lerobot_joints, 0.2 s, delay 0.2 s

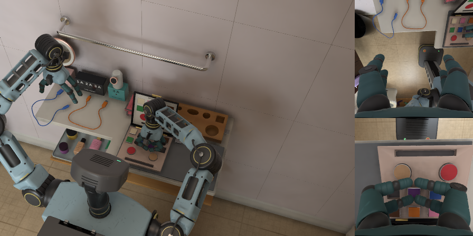R joints 112 11 -110 78 -53 88 147, 446 -15 33, -25 -1 -97, -4 100 0, 2, tips 19 -9 107, 19 9 107, -19 8 107, -19 -8 107. L joints -16 136 48 80 -46 116 -63, 395 310 320, 0 0 -100, 0 -100 0, 112, tips 19 66 131, 19 -66 131, -19 -66 131, -19 66 131. Torso joints 507. Base. Camera -403 -338 1525, 57 15 -81, 32 -94 6
{"right_j1.pos": 111.9, "right_j2.pos": 11.4, "right_j3.pos": -110.3, "right_j4.pos": 78.1, "right_j5.pos": -53.1, "right_j6.pos": 87.8, "right_j7.pos": 147.0, "right_grip.pos": 2, "right_thumb_x.pos": 18.6, "right_thumb_y.pos": -9.4, "right_thumb_z.pos": 107.4, "right_index_x.pos": 18.6, "right_index_y.pos": 8.7, "right_index_z.pos": 107.0, "right_middle_x.pos": -18.6, "right_middle_y.pos": 8.1, "right_middle_z.pos": 106.7, "right_ring_x.pos": -18.6, "right_ring_y.pos": -7.9, "right_ring_z.pos": 106.7, "left_j1.pos": -15.7, "left_j2.pos": 135.8, "left_j3.pos": 48.3, "left_j4.pos": 80.5, "left_j5.pos": -45.9, "left_j6.pos": 115.6, "left_j7.pos": -62.8, "left_grip.pos": 100, "left_thumb_x.pos": 18.6, "left_thumb_y.pos": 66.1, "left_thumb_z.pos": 131.0, "left_index_x.pos": 18.6, "left_index_y.pos": -66.1, "left_index_z.pos": 131.0, "left_middle_x.pos": -18.6, "left_middle_y.pos": -66.1, "left_middle_z.pos": 131.0, "left_ring_x.pos": -18.6, "left_ring_y.pos": 66.1, "left_ring_z.pos": 131.0, "t1.pos": 507.2, "forward.pos": 0.0, "left.pos": 0.0, "turn_left.pos": 0.0}

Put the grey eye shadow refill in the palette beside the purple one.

{"right_j1.pos": 114.8, "right_j2.pos": 16.0, "right_j3.pos": -108.6, "right_j4.pos": 83.4, "right_j5.pos": -54.4, "right_j6.pos": 92.0, "right_j7.pos": 138.0, "right_grip.pos": 30, "right_thumb_x.pos": 18.6, "right_thumb_y.pos": -25.8, "right_thumb_z.pos": 110.0, "right_index_x.pos": 18.6, "right_index_y.pos": 25.8, "right_index_z.pos": 110.2, "right_middle_x.pos": -18.6, "right_middle_y.pos": 25.7, "right_middle_z.pos": 109.8, "right_ring_x.pos": -18.6, "right_ring_y.pos": -25.5, "right_ring_z.pos": 109.8, "left_j1.pos": -15.5, "left_j2.pos": 135.6, "left_j3.pos": 48.3, "left_j4.pos": 80.8, "left_j5.pos": -45.9, "left_j6.pos": 115.5, "left_j7.pos": -62.6, "left_grip.pos": 100, "left_thumb_x.pos": 18.6, "left_thumb_y.pos": 66.1, "left_thumb_z.pos": 131.0, "left_index_x.pos": 18.6, "left_index_y.pos": -66.1, "left_index_z.pos": 131.0, "left_middle_x.pos": -18.6, "left_middle_y.pos": -66.1, "left_middle_z.pos": 131.0, "left_ring_x.pos": -18.6, "left_ring_y.pos": 66.1, "left_ring_z.pos": 131.0, "t1.pos": 507.9, "forward.pos": 0.0, "left.pos": 0.0, "turn_left.pos": 0.0}
